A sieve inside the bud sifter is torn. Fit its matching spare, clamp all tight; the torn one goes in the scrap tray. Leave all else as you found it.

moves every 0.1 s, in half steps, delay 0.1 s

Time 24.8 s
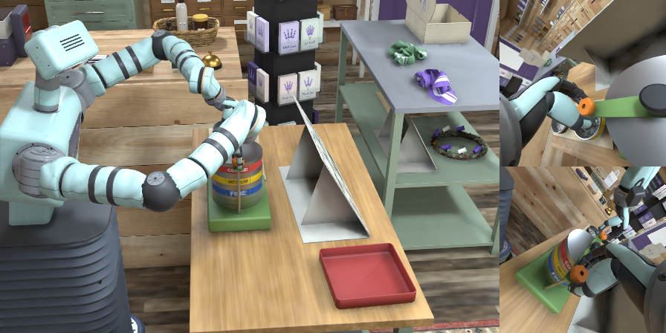C531 R491711615500600501484499599035t513516604i518564606m503563605e453690543 L487711664500600501424501435035t513485605i518437605m503437605e436666715

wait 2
R506502503497546500500 L503504500499546501500
R506502503497594500500 L503504500499592501500
R503502503500608500500 L503502503500608500500
R500500503503608500500 L504502504499610499500
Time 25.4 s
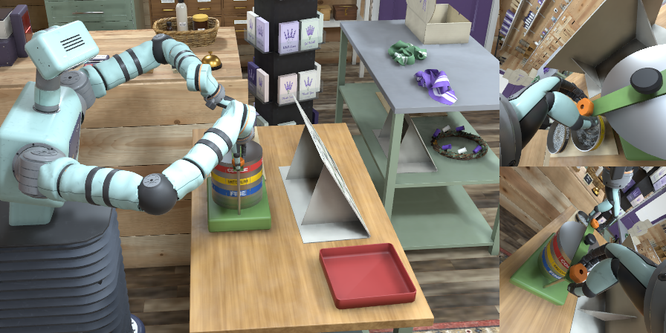C531 R491712615500600499519501598035t513515604i518564606m503563605e451688537 L487712664499600500406500465036t513485605i517437605m503436605e434673722

R501500501503608500500 L507502504497608500500e461558557
R504502501500606500500 L507502504500608500500e471550539
R504504501500608500500 L506504503500610500500e482542522
R504502501500608500500t500502500i499496499m500498500 L507504501499610501500t500496500i500503500m500503500
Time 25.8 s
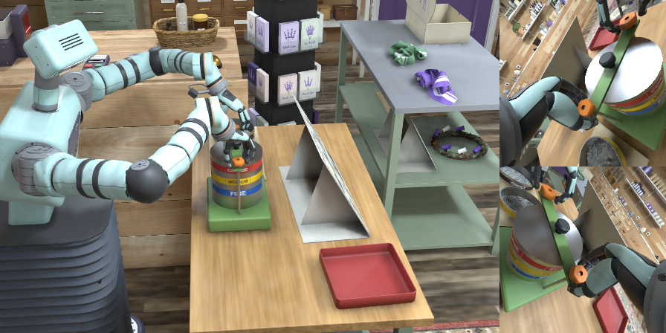C531 R491711615499600500585501553035t513515604i518564606m503563605e448676534 L487711664500600501411499546036t513485605i517437605m503436605e428687733

R504500501500608500500t500505500i499494499m500495500 L507502501497608500500t500494500i500505500m500505500
R504502501499602499500i500495500 L506502500497602500500m500505500
R504500501496572499500t500504500i500499500m500496500 L506502500500570500500t500498500i500501500m500501500
R503500500497528500500t501504500i500498500m500500499 Lt500493498i500504499m500501499
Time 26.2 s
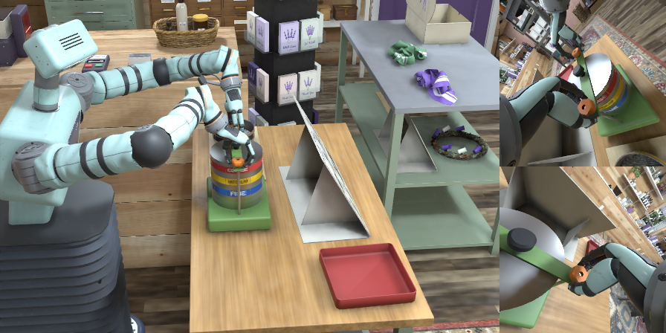C531 R491711616499600501597501474029t512518604i518560605m503560605e450663550 L487711665500600500473500596029t513481605i517440605m503440606e432694728

R501502499500466500500t502511498i500494498m500499499 L504502499500466500500t500486496i500508498m500503498
R501502499500416500500 L503502497500416500500t500484495i500511497m500504498
R503502497500396500500i500494498m500497499 L503500497500396500500t501484496i500512497m500505499
R504502499500390500500t500511497i499492498 L503500497500392500500e469456534
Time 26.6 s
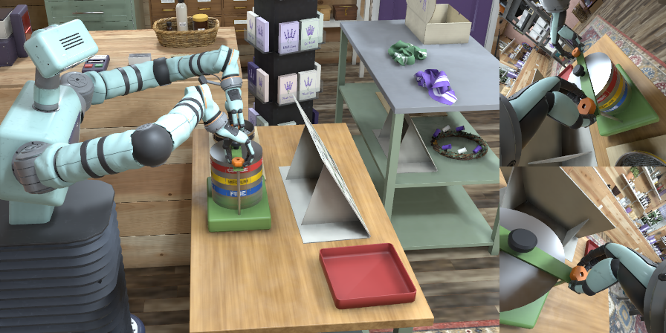C531 R491711616500600500600500492027t514520604i518559605m503560605e450666546 L487712665500600501455499589027t512480604i518440605m503441605e430693730

R504502499501390501500t499512497i499491498m501496499 L504502499500392500500
R506502497501390501500t499513496 L504502499499392499500t504484496
R507502498503390500500t499514496i500489498m501494499 L504502499499390499500
R507502498503390500500m500494499 L506502500500390500500
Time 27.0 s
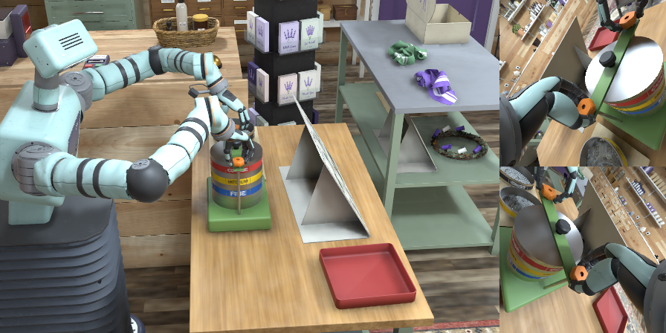C531 R491711615499600499573501568026t514521604i518559605m504560605e448679533 L487711665500600500404500527026t511479604i519441605m503441605e428684732

R506502500501390501500 L506502500500392500500
R507504501501396501500t499511497i499492498m500496499 L506500500503398500500t503488497i499508498m501503499
R507502501503428500500t500504499i499497499m500499499 L506500500503430500500t501496500i499503500m500501500
Rt500499500i500501500m501501500 Lt499500500i500499500m500499500
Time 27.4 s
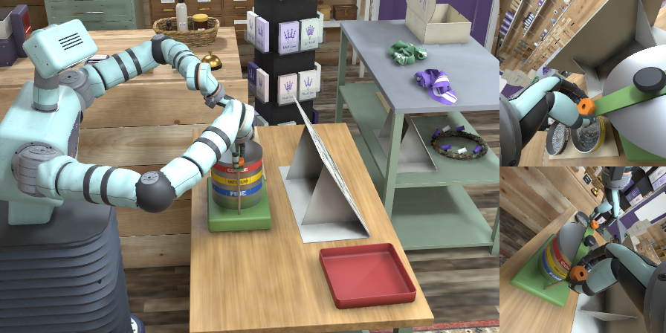C531 R491711615499600500500500600026t514520604i518558605m503559605e451688540 L487711665500600499414500449026t512480604i519441605m503441605e435670719

R506502503500532500500i500501500m501502500 L503502500501532501500t500501500i500498500m500498500
R504502501497584500500t499498500i500502500m500502500 L503502500501582501500t500501500i500498500m500498500
R504502501499604501500t499498500i500502500m500503500 L503504500501604501500t500502500i500497500m500498500
R503502503501608499500t500498500 L503504503500610500500m500498500
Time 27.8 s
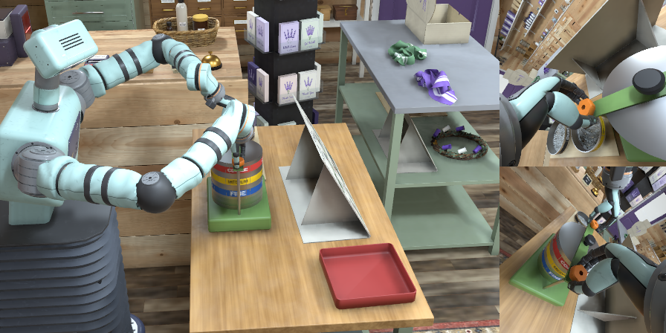C531 R491711615500600499519501598030t514518604i518561605m504561605e450686537 L487711664500600500406500465030t511482605i519439605m503439605e434673723

R503504503501608499500m500501500 L504502504499610501500m500498500
R503502503501608501500t500499500i500501500 L506502503499610501500t501502500
R504502501500608500500t499499500m500501500 L506504500499610501500e485546521
R506502500499608499500t499502500i499497500m500498500 L506504500500610500500t502496500i499503500m500503500
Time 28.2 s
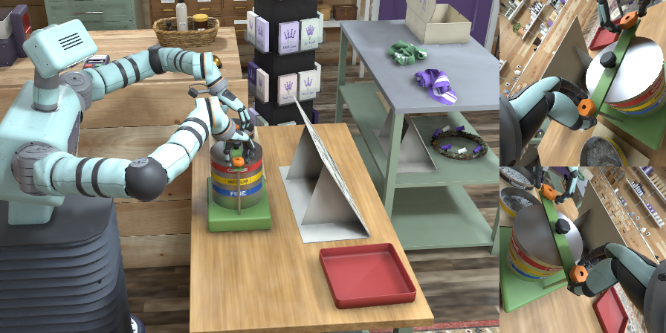C531 R491711615499600500585501552033t514517604i518563605m504563605e448675535 L487711665500600501411499546034t511484605i519437605m503437605e428686733

R506502500500608500500t499504500i499495500m500496500 L506504500499608501500t501494500i499505500m500505500
R504500501499602499500 L506502500499602501500m500505500
R503500500497570500500t500499500i500499500m500498500 L504502499497570500500t500499500i499500500m501500500
R504500499497528500500t501506499i500497499 Lt500493498i500504499m500501499
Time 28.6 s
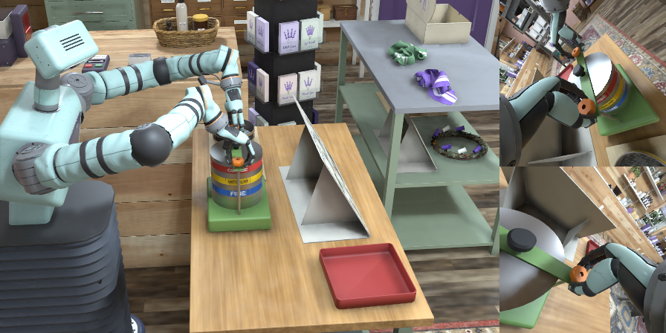C531 R491711616499600501597501474029t512518604i518560605m504560605e449662550 L487711665500600501473499596028t513481605i518439605m503441605e432694728

R503502500497468500500t501512497i500493498m500498499 L504502499501466501500t501487497i500509498m500503499
R501504499500416500500t501509498i500496499m500499499 L504502499503416500500t501484495i500511497m500505498
R503502497501394501500t500507499 L503502497501396499500t501486496
R503502497500390500500t500507499i500495499 L503502497499392499500t502485496i499512498m500505499e469458534
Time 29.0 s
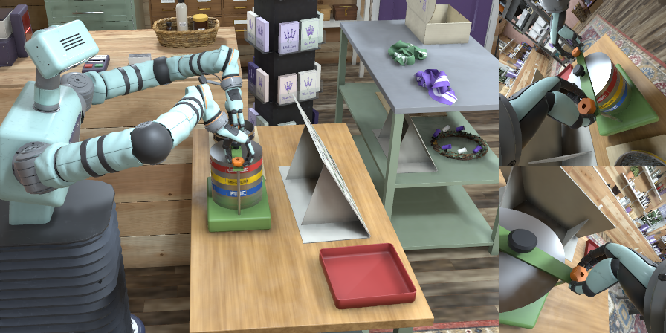C531 R491711616499600500600501492027t513520604i518559605m504560605e449665546 L487711665500600501455499589026t512479604i518440605m503441605e430692730

R504504499501390499500t499509499i500493499m500498500 L504502499497390500500i499511498
R507502498501390501500t499510498i500492499m500497500 L504502499499390499500
R506502497501390501500t500512497i499491498m500496499 L504502499499392499500t503484496
R507504498503390500500t500514496i499490497 L504502499499392499500
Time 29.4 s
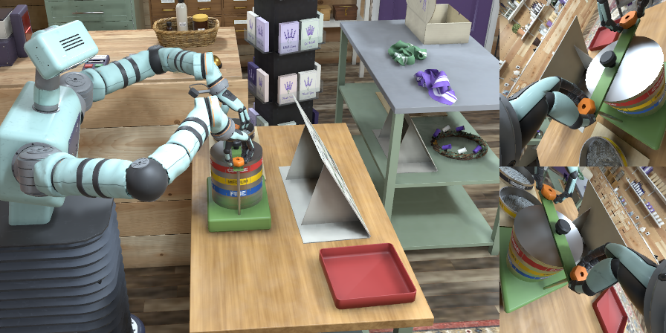C531 R491711616499600499573501568027t513520604i518559605m504560605e448678533 L487711665500600501404499527026t512479604i518440605m503442605e428683732

R507504498503390500500 L504502499500390500500
R507502498503396500500t499510497i500493498m500497499 L506502500503396500500t502488497i499508498m501503499
R507502501503428500500t499503500i500498500m500499500 L506502500503430500500t501496499i500503499m500501499
R506502503500464500500t500499500i500500501m500501500 L506500500501466499500t500501500i500499500m500499500
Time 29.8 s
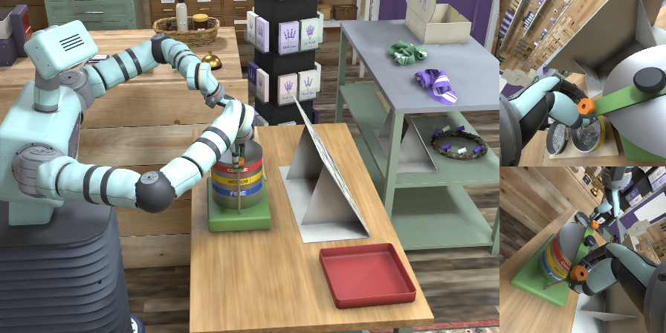C531 R491711615500600500501500600026t514521604i518559605m503559605e451687539 L487711665500600499414500448026t512479604i518440605m503442605e435669719

R506502503500486500500t500499500i500501500 L504500501501486499500i500498500
Rt499498500i500501500m500502500 Lt501501500i500498500m500498500
Rt499498500i500502500m500503500 Lt501501500i500497500m500497500
Rt499498500i500502500m500502500 Lt501502500m500496500
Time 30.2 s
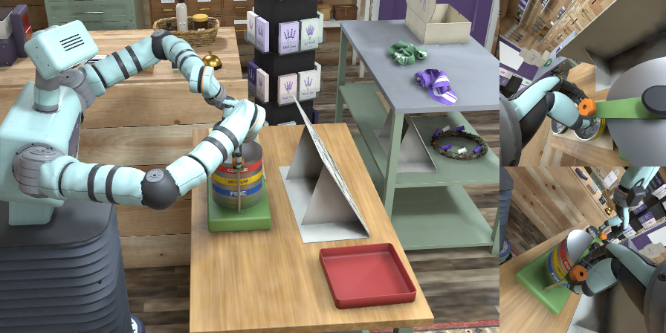C531 R491711615500600501484499599030t515518604i518561606m503561605e453688543 L487711665501600500424501435030t511482604i518439605m503440605e436666715

R504504501500506500500 L504504499500508503500t501502500
R504502501497546500500i500502500 L504504499500546503500m500499500
R504502501497588500500t499499500m500501500 L503504500499588501500t500502500
R503500503500604500500 L501504501500606500500t500501500
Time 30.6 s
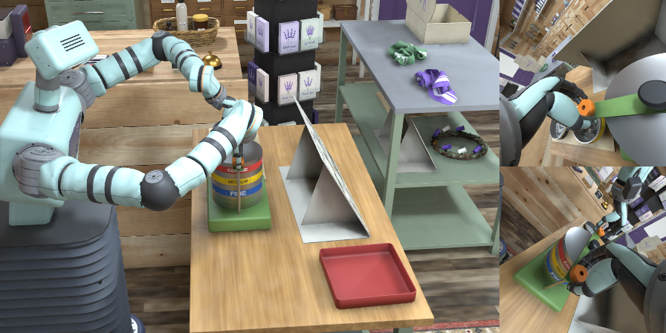C531 R491711615499600499500501600034t514516604i518563606m503563605e452687540 L488711664500600501415500447035t512484604i518436605m503437605e435669718

R501500504501608499500t499499500 L503502503499610499500
R503502503501608499500 L506502503497610500500
R504502501501608499500 L506504503500608500500m500499500
R506502500500608500500 L506504503500608500500e482544522
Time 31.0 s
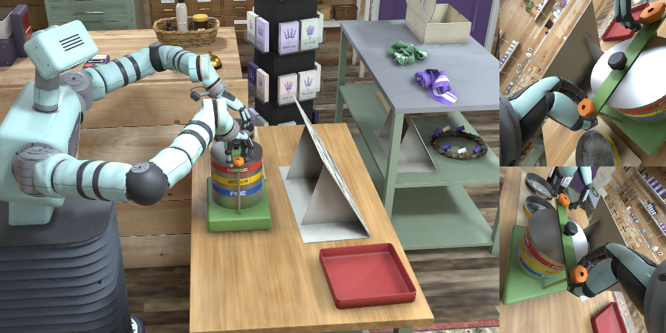C531 R491711616499600499573501569035t513515604i518564606m503563605e448677533 L487711664499600501404499527036t512485604i518436605m503437605e429683732

R506502500500608500500t500502500i500496499m500498500e504430557 L507504501499610501500t501497500i500503500m501502500
R504502501500608500500t500505500i500494499m500496500 L507504501497608500500t501495500i500505500m501505500
R504502501499602499500i500495500 L506504500497602500500
R506498500497572497500t500504500i500501500m500496500 L504500499500570500500t500496500i499500500m500504500
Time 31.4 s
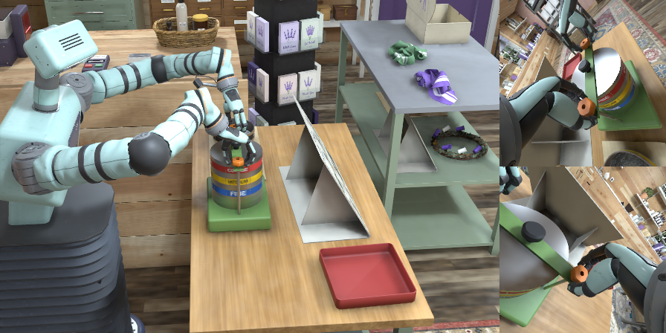C531 R491712616499600501600501493031t513517604i518561605m503562605e449665545 L487711665500600501455499589031t512482604i518439605m504438605e430693730

Ri499499500m500501500 L504500499500528500500t500495499i500503499m499500500
R501502499499466501500t501509498i499495499m500499500 L503502497501468501500t500490497i500508498m500502499
R501504499500416503500t501514497i500492498m500497499 L503502497501414501500t500490498
R503502497500396500500t500514496i500491498 L503502497500394500500t501491498
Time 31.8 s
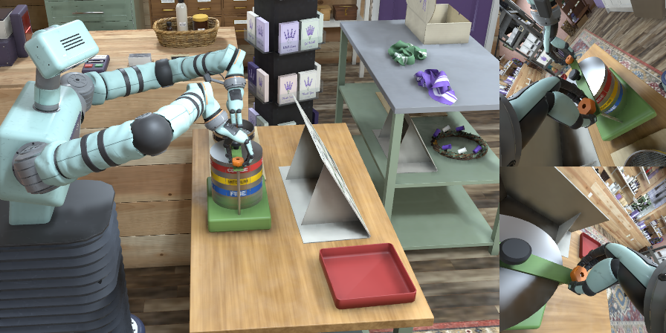C531 R491711616500600500596501474028t513519604i517560605m503560605e449661551 L487711665500600500473500596027t512480604i518439605m503440605e432693728

R503502497500390500500t500514497i500491498m500496499 L504502499499392499500t502489498i499508499m500503499
R506502497500390500500t500515496i499489498m500495499 L504502499499392499500t503487497i499509498m500504499
R506502497503390500500t499515496 L504502499499392499500t503486497i499510498e500448494
R507502498503390500500 L506502497499390499500t503484496i499511498m500505499
